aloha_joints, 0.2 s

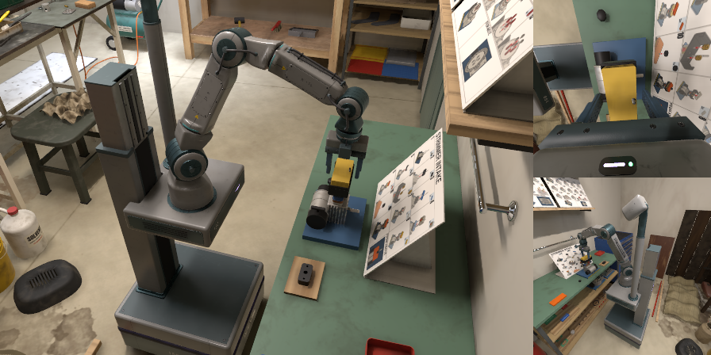R joints -39 21 -45 96 16 69 80, 541 40 203, 0 1 -100, 100 2 0, 72. Torso joints 383. Base. Camera 621 -967 987, -23 74 -63, 96 30 0
[-0.681, 0.374, -0.777, 1.675, 0.286, 1.209, 1.388, 0.65, 0.383, 0.000, 0.000, 0.000]

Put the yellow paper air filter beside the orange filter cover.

[-0.689, 0.378, -0.786, 1.679, 0.292, 1.205, 1.382, 0.65, 0.383, 0.000, 0.000, 0.000]
